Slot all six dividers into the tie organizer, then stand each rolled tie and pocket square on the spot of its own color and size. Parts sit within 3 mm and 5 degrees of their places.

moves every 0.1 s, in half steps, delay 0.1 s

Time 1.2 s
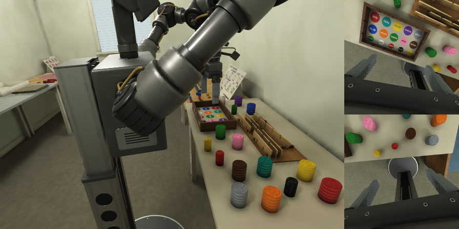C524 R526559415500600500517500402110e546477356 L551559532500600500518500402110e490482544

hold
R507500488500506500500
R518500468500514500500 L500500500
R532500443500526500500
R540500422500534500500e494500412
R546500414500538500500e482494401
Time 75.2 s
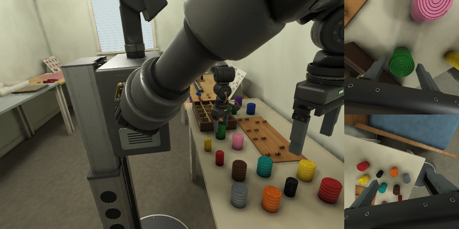C524 R566559335500600500415500448110e523483291 L553628480500600500423500436070e541531533

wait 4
L500500500500500500496
hold
hold
L500478500
L499454502
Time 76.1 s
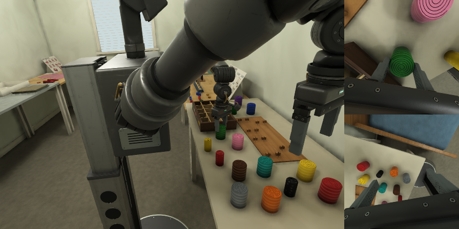C524 R566559335500600500415500448110e523483291 L553628480500600500423500436053e541530533

L498428515500498500500
L497418534e463436531
L497436563500496500500e447452553
L497466590500494500500e433478571
L495488607501494502500e426500577
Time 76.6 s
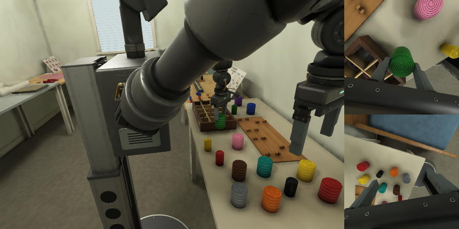C524 R566559335500600500415500448110e523483291 L553611489500600500425500434053e530519544

L497496611501494502500e423506574
L496500609500494500500e423512566
L495500607502494499500e425512559
L494500608502492499500e429514550
L495500607502492499500e433510542
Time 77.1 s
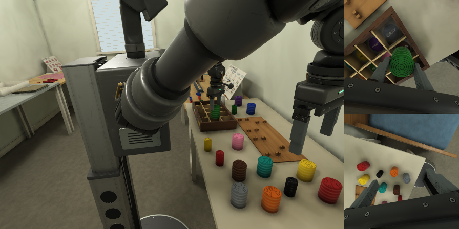C524 R566559335500600500415500448110e523483291 L552611517500600500429499430053e511522560

L495500607500494500500
L496500603500494500500
L497500582
L496500559502496499500
L500498529
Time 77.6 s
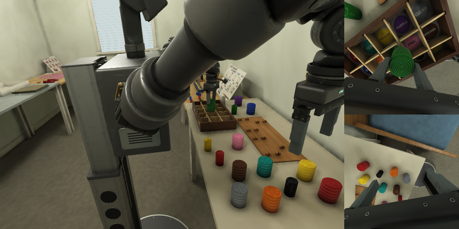C524 R566558335500600500415500448110e523483291 L550611542500600499432499427053e498525567

hold
L500498500
hold
hold
L500516500
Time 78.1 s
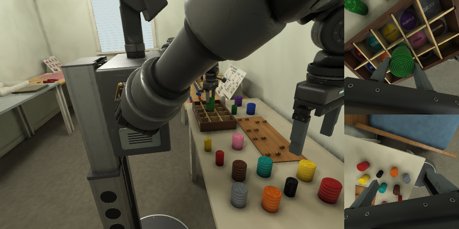C524 R566559335500600500415500448110e523483291 L550611544500600500433500426053e497525567

L500534500
L500548500
L500552500
L500548500
L498538501
